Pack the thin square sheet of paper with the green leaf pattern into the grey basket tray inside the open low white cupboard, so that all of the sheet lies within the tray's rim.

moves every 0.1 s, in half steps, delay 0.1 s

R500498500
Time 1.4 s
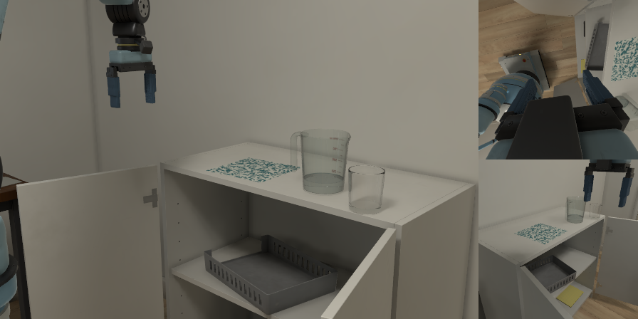C514 R434548585500600500569500572094e404438491

R507502503504506501500
R521506508508512501500
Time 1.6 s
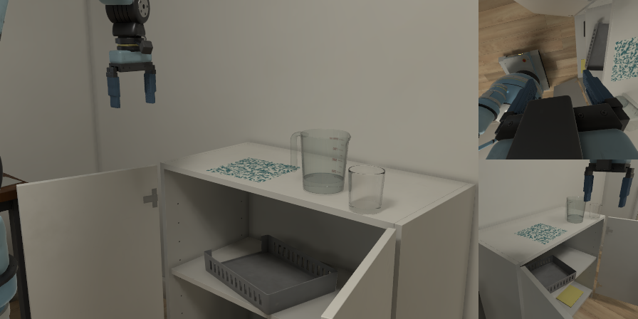C514 R435548585500600501570500571094e405438491

R534512513515520499500
R540516518519528501500
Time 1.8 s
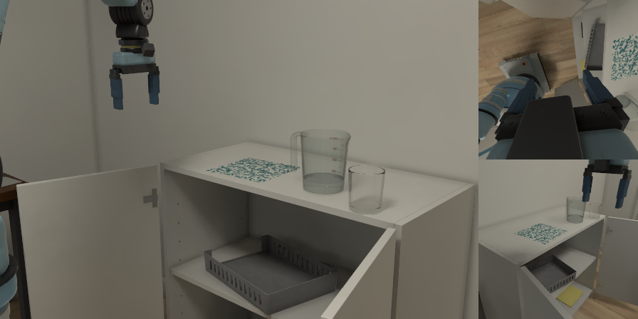C514 R438550587500600506575496566094e406438491

R545520522521532502500
R547520523521530502500
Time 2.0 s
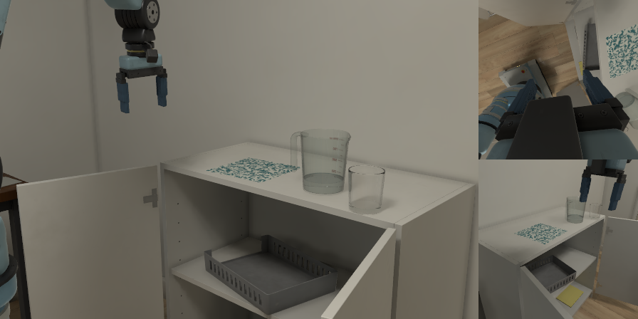C514 R443552589500599513582492556094e407438492

R546520520522530500500
R548520519522532500500
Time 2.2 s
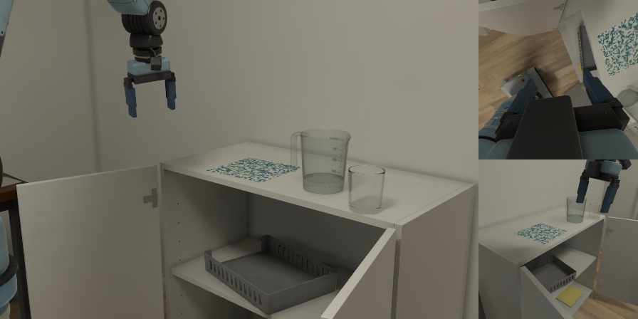C514 R448554591502598521588488546094e408439492

R546520520522532500500
R546520520523530501500
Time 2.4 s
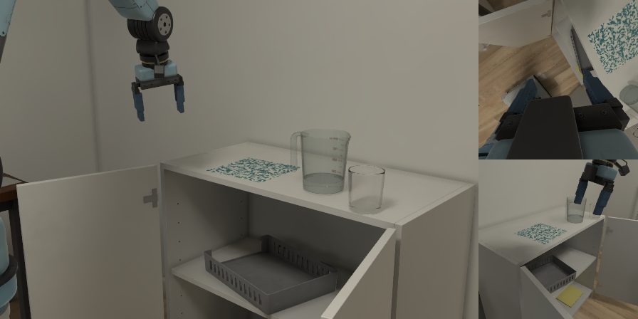C514 R454557594506595529594485531094e410440493

R546518520523530501500
R548518519521532502500
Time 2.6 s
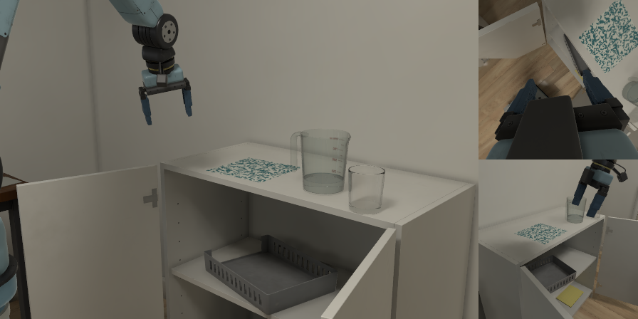C514 R458559596508593535596483522094e411440494

R546520520521532502500
R546522520523530501500
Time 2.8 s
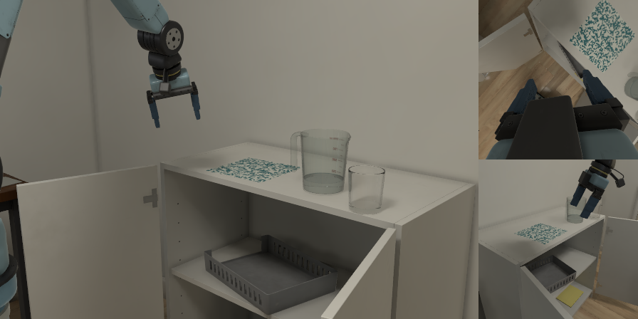C514 R462562598512591541598483509094e413442496

R547520518523530501500
R547518518521530502500
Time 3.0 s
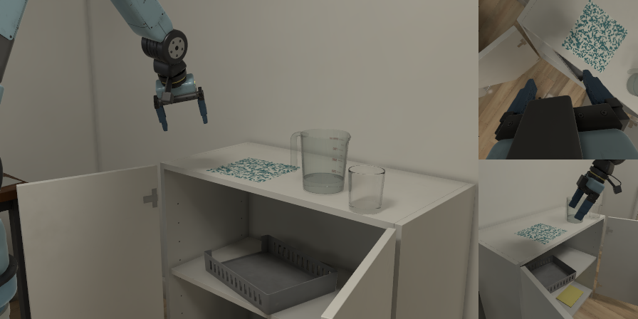C514 R468564600516587547598483497094e415443497

R545520517521530502500
R547520518522532500500
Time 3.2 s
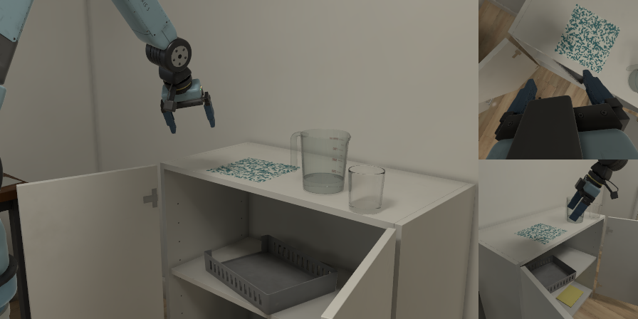C514 R472566602521583551598484485094e418444499

R547520518522532500500
R545520517522530500500
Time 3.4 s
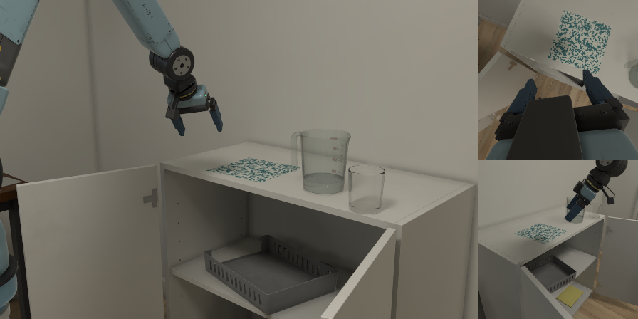C514 R477569604527579554595486472094e420446502

R548520514522532500500
R545520517521532502500
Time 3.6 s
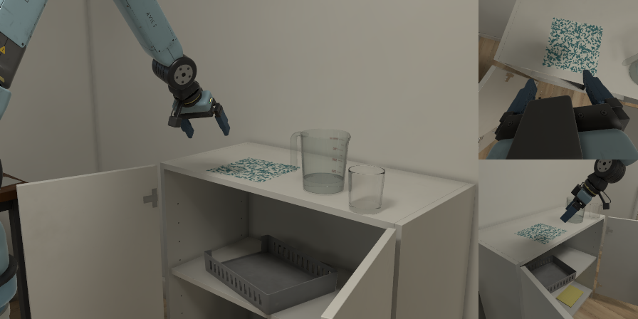C514 R482571606534575557591489460094e423449504

R545520517523530502500
R545520516523530501500
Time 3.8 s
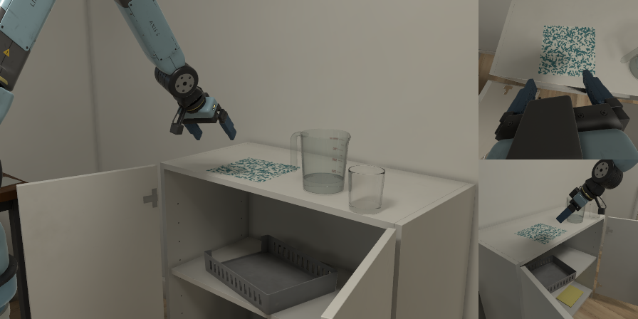C514 R487574608540571558586494449094e427451506

R541518511520528499500
R530512512513520499500
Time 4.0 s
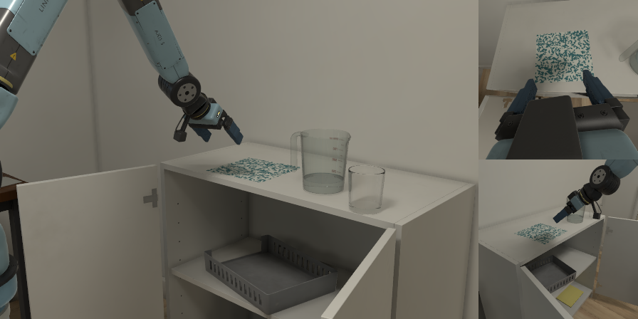C514 R491576609546567559580498440094e430454508

R519506505508512501500
R507500503
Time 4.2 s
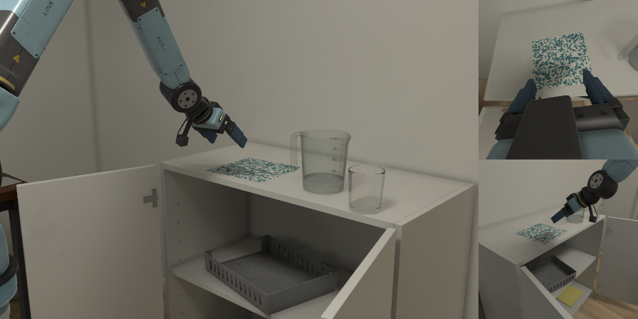C514 R494577610549565559577500436094e432456509

hold
hold
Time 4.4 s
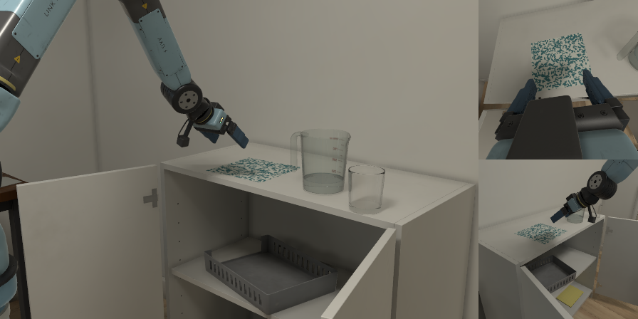C514 R494577610549565559577500436094e432456510

hold
hold
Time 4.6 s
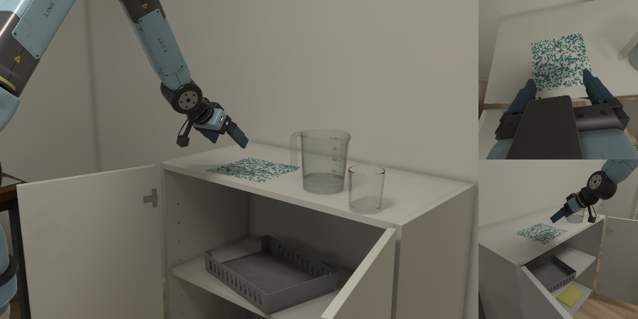C514 R494577610549565559577500436094e432456510

hold
hold
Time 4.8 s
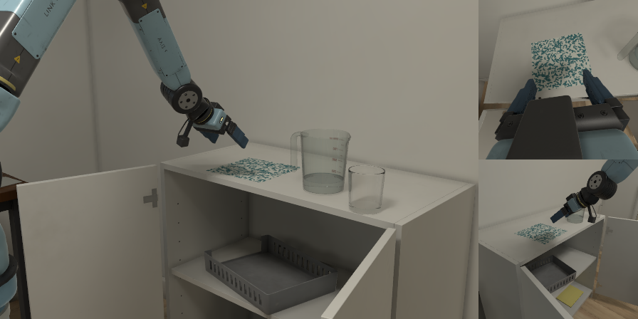C514 R494577610549565559577500436094e432456510

R500496500
hold
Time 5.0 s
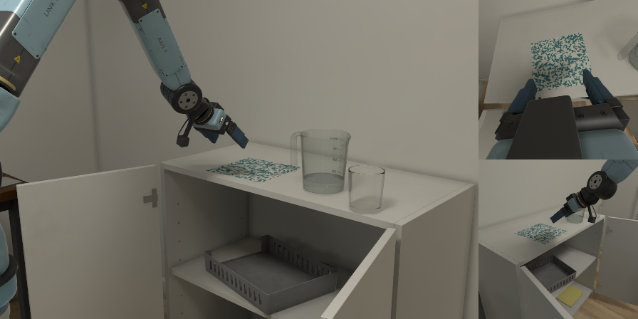C514 R494577610549565559577500436094e432456510

hold
R503502503
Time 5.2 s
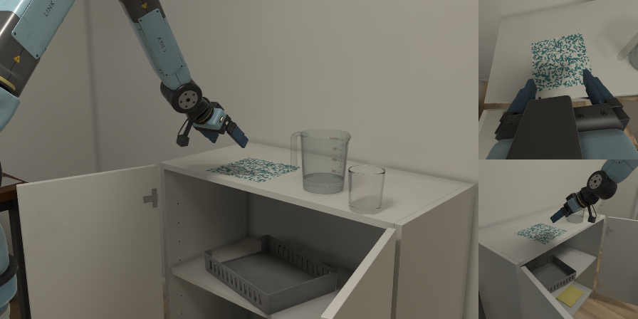C514 R494577610549565559577500436094e432456510

R517522517
R532548534501502498500
